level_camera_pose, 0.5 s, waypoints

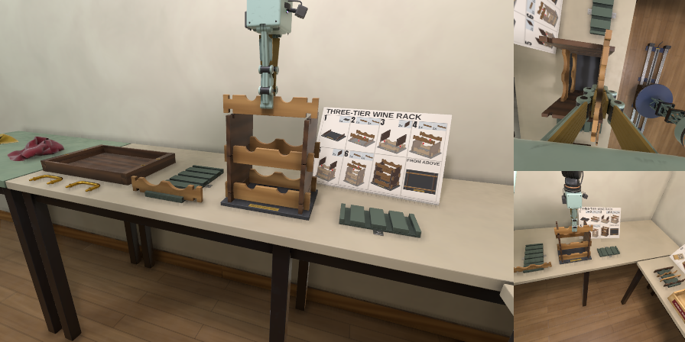R 31 59 736, 0 100 0, -33 0 -94, 11. Base. Camera 377, 0 33 94, 100 -1 0
R508515434500600500467500406011 B500500500

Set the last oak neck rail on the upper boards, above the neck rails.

R508520434500600500467500406000
